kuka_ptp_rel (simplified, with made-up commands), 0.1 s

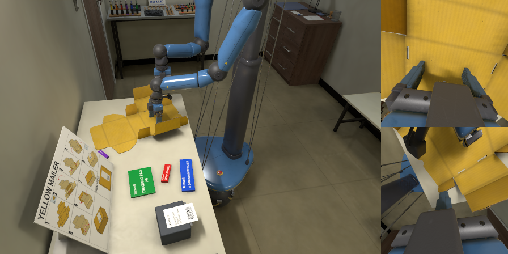R joints -16 -6 112 5 -107 -49, 372 -114 129, -5 7 -100, 92 -39 -7, 0. L joints -29 14 67 -5 -75 30, 493 12 18, 14 2 -99, 0 -100 -2, 94. Torso joints 803. Base. Camera 841 1096 929, -36 -67 -65, -89 46 2

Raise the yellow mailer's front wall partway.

R: PTP_REL {A1 -1.66, A2 -3.17, A3 0.29, A4 -1.36, A5 3.23, A6 -5.83}
L: PTP_REL {A1 0.05, A2 0.44, A3 -1.46, A4 0.00, A5 0.93, A6 0.03}
L: GRIP(94.0)
